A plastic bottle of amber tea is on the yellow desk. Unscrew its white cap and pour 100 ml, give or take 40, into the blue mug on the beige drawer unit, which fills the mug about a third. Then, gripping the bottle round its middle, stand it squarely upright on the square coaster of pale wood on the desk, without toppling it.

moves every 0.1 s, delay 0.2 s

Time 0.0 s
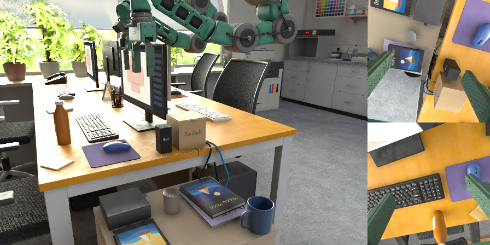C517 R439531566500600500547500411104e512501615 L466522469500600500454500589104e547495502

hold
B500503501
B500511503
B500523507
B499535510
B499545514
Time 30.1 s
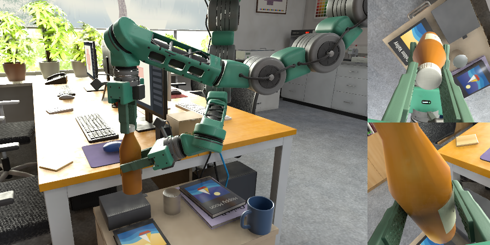C517 R455581428407535513514499599058e532542511 L460559427499600499523501597031e551519441

L500498500501465499500
L500498500500481500500
L500498500500492500500
hold
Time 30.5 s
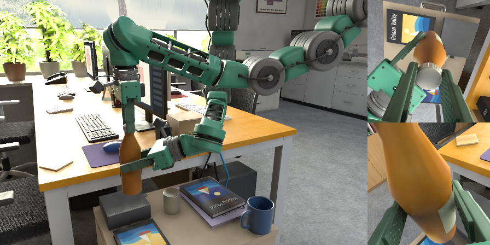C517 R454581429407535513514500599058e532542511 L460558427500600500458500591031e550520441

hold
hold
L500499500
L500498500
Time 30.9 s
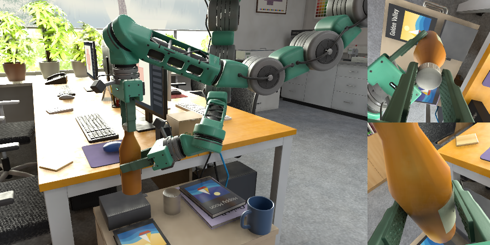C517 R454581429407536513514500599058e532543511 L460557427500600500451500587031e550519441

L500495500
L500493500500499500500
R505501501502499501500 L500491500
R512503503504497502500 L499490500500499500500
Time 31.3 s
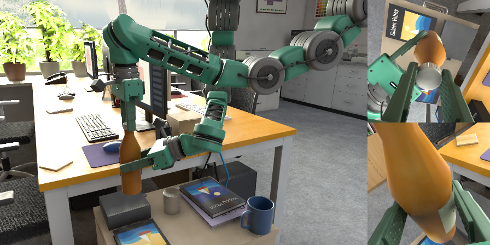C517 R454581429407535513514500599058e532542511 L460557427500600500451500587031e550519441

R524507507508494504500 L499488500500499500500
R534510511511492505500 L499488500500498500500
R543512515513490506500 L499492498
R546512517514490505500 L499498497500498500500
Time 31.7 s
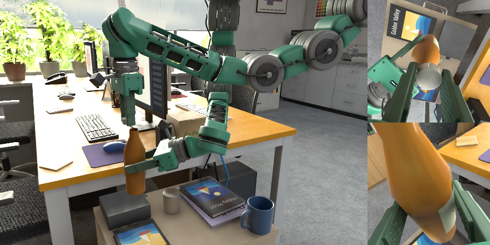C517 R459582430406533511510495599058e533544514 L460553427500600500450500587031e549517441

R548512518515490505500 L498503497
R548512519515491504500 L498505498
R548513520515491504500 L499505499
R548513520515491504500 L500504499
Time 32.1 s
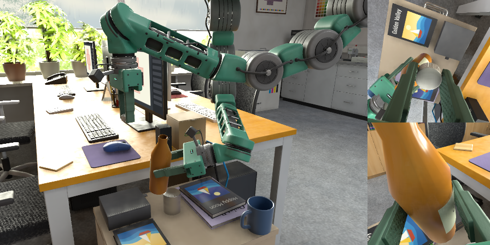C517 R477587436403525504497476597058e538546525 L460551426500600500448500585031e549516440

R549513520515492503500
R549512520516492503500
R549512519516492502500
R548513519517492502500
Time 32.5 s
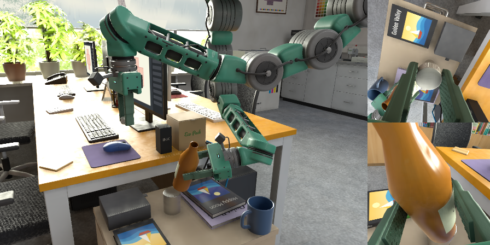C517 R497592444402520496487456589058e539547533 L459553426500600500448500585031e549517440

R547514519518492502500
R545514517518492502500e505496497
R541514515518493501500e507496495
R538514512518494500500e508496493
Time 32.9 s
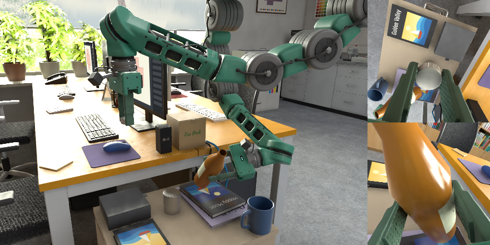C517 R516597451403519489479437575058e539547535 L459553426500600500448500585031e549517440

R533514509519494500500e509498492
R528513507519494500500e510497491 Le500501500
R521513503518495499500
R515511500516496499500
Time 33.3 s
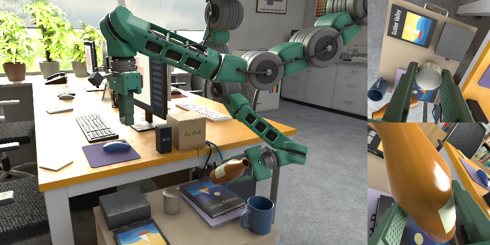C517 R531603456404522485473420554058e542545533 L459553426500600500448500585031e549516440

R510508498513497499500
R505506498509498500500
hold
hold
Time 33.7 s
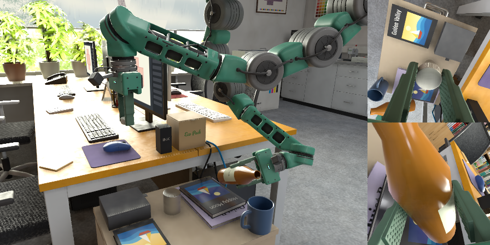C517 R538608457405526484470411534058e545544530 L459553426500600500448500585031e549516440

hold
R500503501503500501500
R499507501506500502500
R499510502508500504500
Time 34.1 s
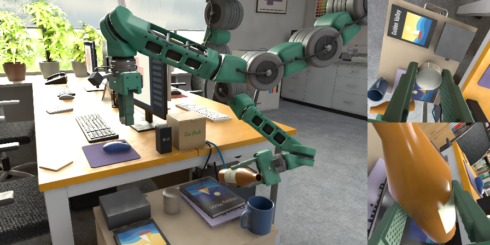C517 R539608457405527485469410530058e546544529 L459553426500600500448500585031e549516440

R499511502509500505500
R499511502509500505500
R499510501509500504500
R499504501509500503500
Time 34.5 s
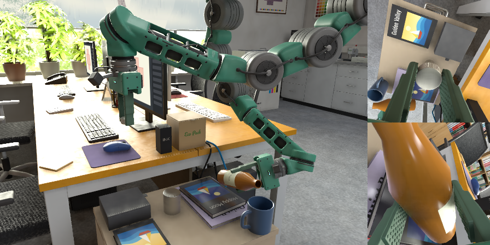C517 R538612457404524487474406521058e549545526 L459553426500600500448500585031e549516440

R500498501508500504500
R500494501508500504500
R500493500508500504500
R500493500508500504500
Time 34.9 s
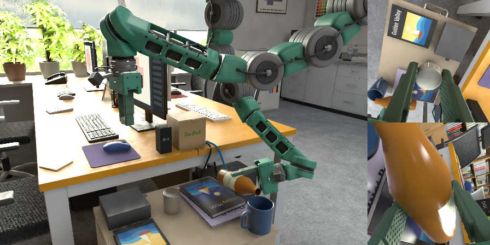C517 R538614458403520490479403510058e551544522 L459553426500600500448500585031e549516440

R500494500508500504500
R500493500508500504500
R501492499508500504500
hold
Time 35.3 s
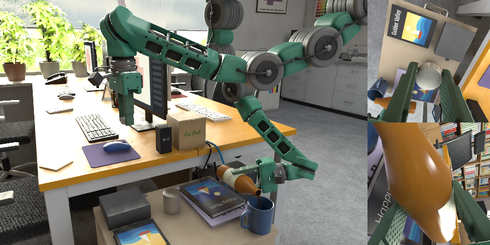C517 R538612458402517492483401500058e553542520 L459553426500600500448500585031e549516440

R500497499502500502500
R500499500
hold
hold
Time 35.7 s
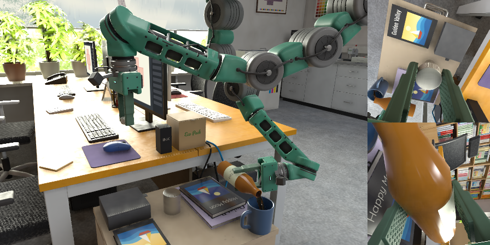C517 R538610458401513493487401492058e554541519 L459553426500600500448500585031e549516440

hold
hold
hold
hold
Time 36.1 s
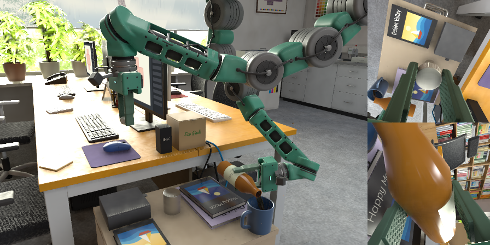C517 R538610458401513493488401491058e555541518 L459553426500600500448500585031e549516440

R500500500500500499500
R500503500497500498500
R499506500493500497500
R499509500489500495500
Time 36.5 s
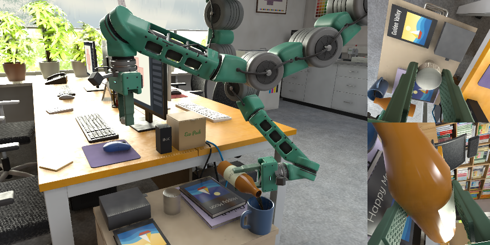C517 R538610458401513493487401491058e554541519 L459553426500600500448500585031e549516440

R500509500487500493500
R501505499485500493500
R501500499484500493500
R501493498485500493500
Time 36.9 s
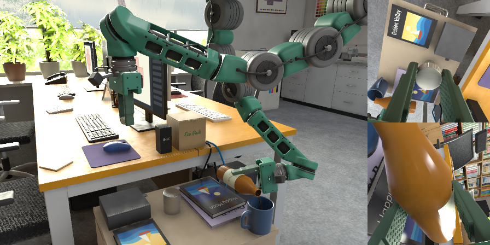C517 R538613458402519491481402505058e552543521 L459553426500600500448500585031e549516440

R501487498488500494500
R501487497491500496500
R501490497493500497500
hold
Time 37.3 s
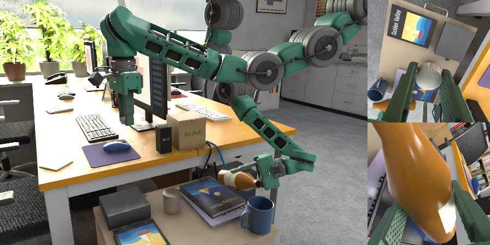C517 R538611457404526487472407524058e547545527 L459553426500600500448500585031e549516440

R500498500
hold
R500499500
hold
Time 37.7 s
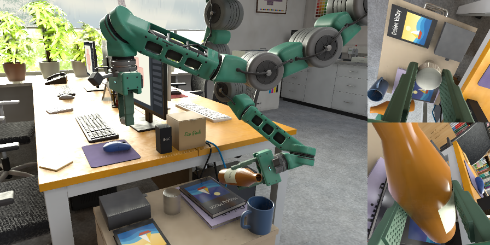C517 R539608457405528485469410530058e546545529 L459553426500600500448500585031e549516440

hold
hold
hold
hold
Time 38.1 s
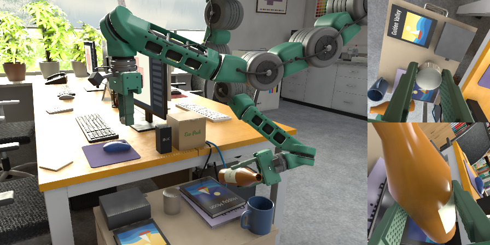C517 R539608457405528485469410530058e546545529 L459553426500600500448500585031e549516440

hold
hold
hold
hold
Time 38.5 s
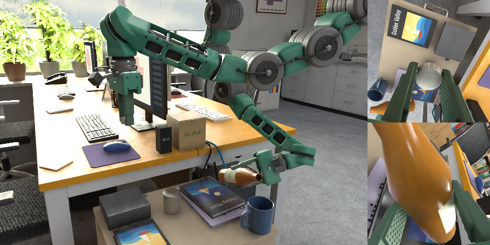C517 R539608457405528485469410530058e546545529 L459553426500600500448500585031e549516440

hold
hold
hold
hold
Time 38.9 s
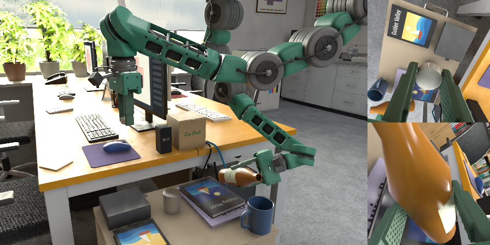C517 R539608457405528485469410530058e546545529 L459553426500600500448500585031e549516440

hold
hold
hold
hold
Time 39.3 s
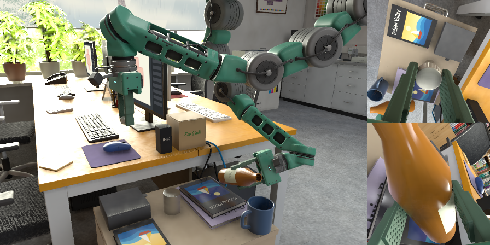C517 R539608457405528485469410530058e546545529 L459553426500600500448500585031e549516440

hold
hold
hold
hold
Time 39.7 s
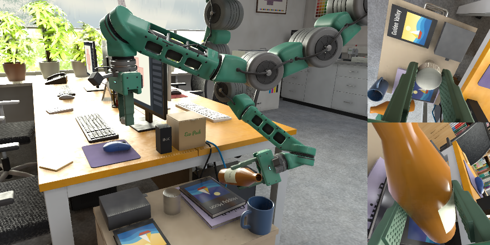C517 R539608457405528485469410530058e546545529 L459553426500600500448500585031e549516440

hold
hold
hold
hold
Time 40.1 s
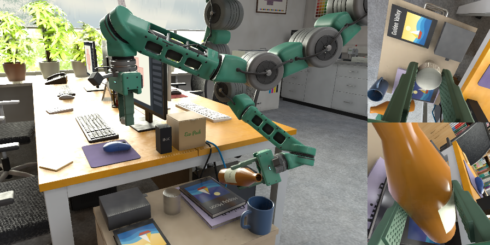C517 R539608457405528485469410530058e546545529 L459553426500600500448500585031e549516440

R498498501497500500500 L502503500
R496494503494501500500 L504507500
R488489506489502500500 L506514500500502500500
R478484507485504500500 L508519500500503500500
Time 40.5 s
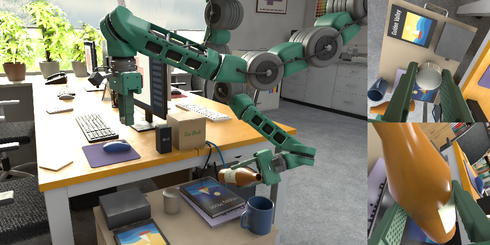C517 R539608457405527485469410530058e545545530 L459553426500600500448500585031e549517440

R464480509482505500500 L511525500500504500500
R454478509482505500500 L514529501500505500500
R448478509483505500500 L516532501500505500500
R445479509485505500500 L517532500500505499500
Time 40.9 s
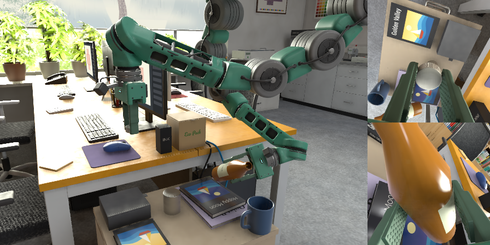C517 R530603459405525484470418549058e539545537 L463560426500600500451500587031e553522441

R445479508486505500500 L517532500500506499500
R444481508487505499500 L517533500500506500500
R444482507488505499500 L517534501500505500500
R445483508489505499500 L518533501500505500500
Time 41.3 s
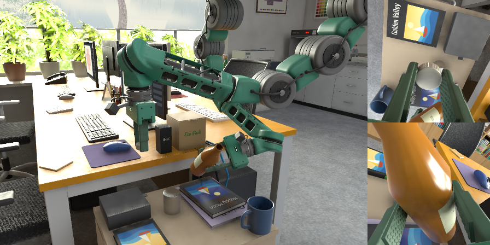C517 R509594463404523485474431568058e532543551 L469573426500600500457500590031e560530441

R445483507490504500500 L517531501500506500500
R444483507490504500500 L517532501500506500500
R443484507491504499500 L517533501500505500500
R443484506491505499500 L518533500500505500500
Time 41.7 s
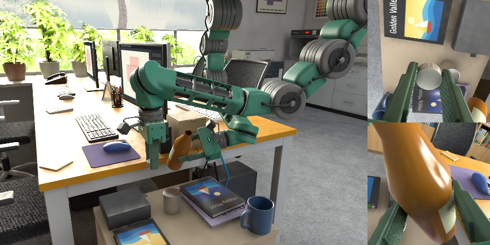C517 R487587466403522488477443579058e534541562 L476586426500600500465500594031e568538442

R444485506491505499500 L517532500500505500500
R443485506491505499500 L517533500500506500500
R443486507491505498500 L517533501500505500500
R443487507491505498500 L517532501500505500500
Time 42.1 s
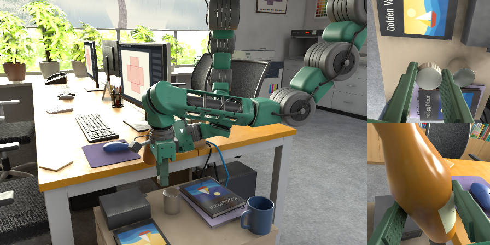C517 R464581469403522492482455587058e542541564 L483599427500600500472500596031e576543443

R442487506491505498500 L516533501500505500500
R442488506492505498500 L516533501500506500500
R441488507492505498500 L515533501500506500500
R442489507492505498500 L515533501500506500500
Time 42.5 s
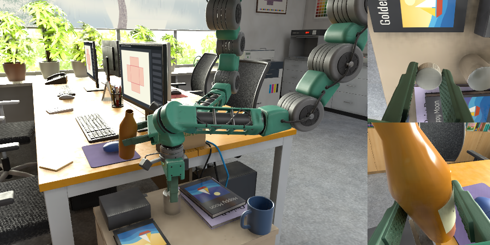C517 R441576473403524496487467593058e547542557 L490612427500600500479500598031e583547444

R441490507492506498500 L514533501500505500500
R441491506492506498500 L512531501500505501500
R441493507491507497500 L509526501500504501500
R442495507491507497500 L507522500500503500500
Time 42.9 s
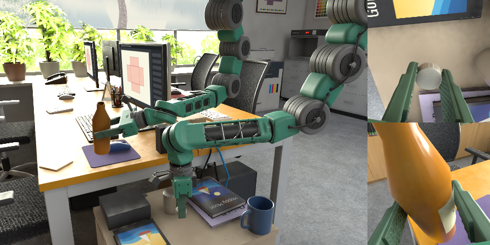C517 R418572476404526500494478597058e543544545 L496625427500600500487500599031e588549445

R442498506491508496500 L505518500500503500500
R444502506491508496500 L503516500
R450506505492508497500 L503513500500502500500
R459512505493508497500 L502511500500502500500
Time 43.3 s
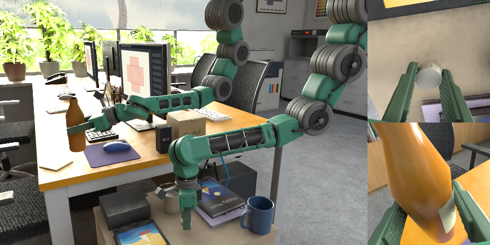C517 R396570479405530506503490599058e530545533 L499635427500600500492500600031e589550445

R470516504495506498500 L501508500
R480518502498504498500 L500507500500501500500
R490518501 L500505501
R495514500 L502505501500501500500
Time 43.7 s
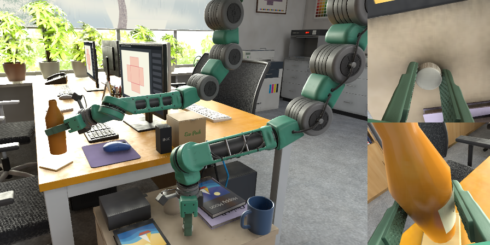C517 R379574482407535513513500599058e516542525 L500640427500600500494500600031e589550445

R499508500
hold
hold
L499500500
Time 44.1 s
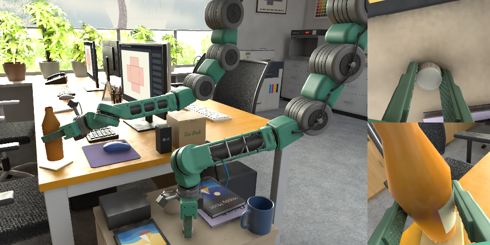C517 R376580482408536514515500599058e513542523 L500641428500600500495500600031e589550445

hold
hold
hold
hold
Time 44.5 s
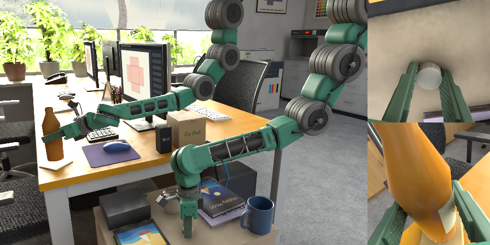C517 R376580482408536514515500599058e513542523 L500641427500600500495500600031e589550445

hold
hold
hold
hold
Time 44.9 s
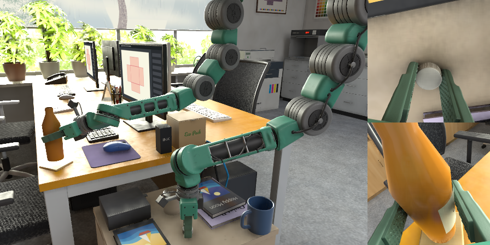C517 R376580482408536514515500599058e513542523 L500641428500600500495500600031e589550445

hold
hold
hold
hold
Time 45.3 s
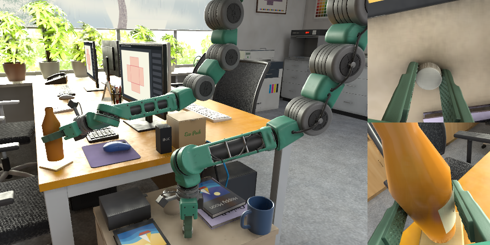C517 R376580482408536514515500599058e513542523 L500641428500600500495500600031e589550445

hold
hold
hold
hold
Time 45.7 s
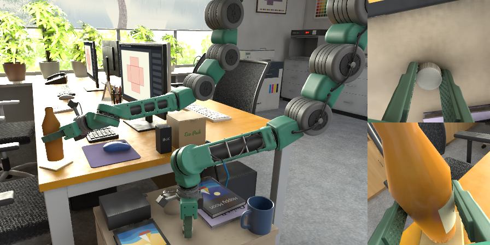C517 R376580482408536514515500599058e513542523 L500641428500600500495500600031e589550445

hold
hold
hold
hold
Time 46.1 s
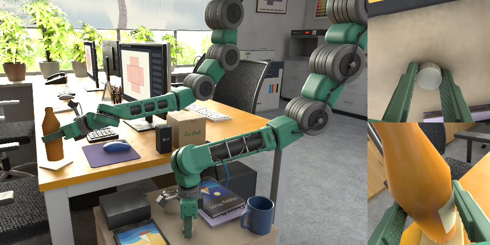C517 R376580482408536514515500599058e513542523 L500641428500600500495500600031e589550445

hold
hold
hold
hold
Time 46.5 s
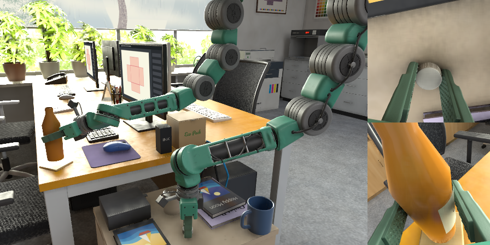C517 R376580482408536514515500599058e513542523 L500641428500600500495500600031e589550445

hold
hold
hold
hold
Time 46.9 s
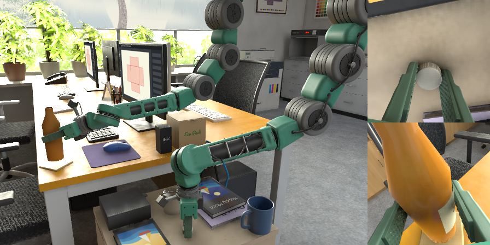C517 R376580482408536514515500599058e513542523 L500641428500600500495500600031e589550445

hold
hold
hold
hold
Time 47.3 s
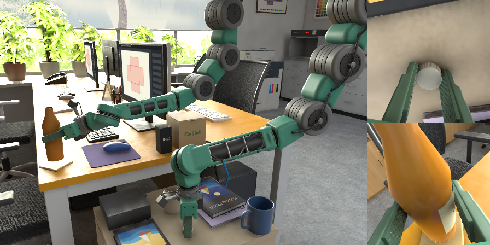C517 R376580482408536514515500599058e513542523 L500641428500600500495500600031e589550445

hold
hold
hold
hold
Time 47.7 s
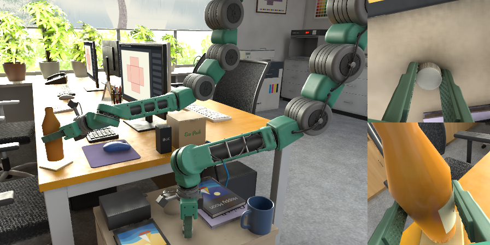C517 R376580482408536514515500599058e513542523 L500641428500600500495500600031e589550445

hold
hold
hold
hold
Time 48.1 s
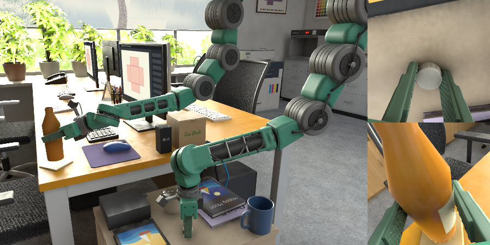C517 R376580482408536514515500599058e513542523 L500641428500600500495500600031e589550445

hold
hold
hold
hold
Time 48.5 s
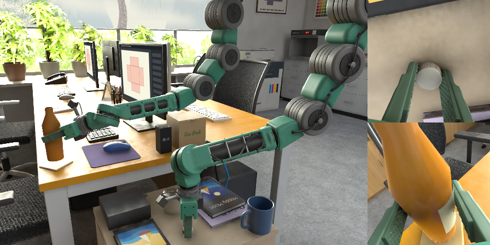C517 R376580482408536514515500599058e513542523 L500641428500600500495500600031e589550445

hold
hold
hold
hold
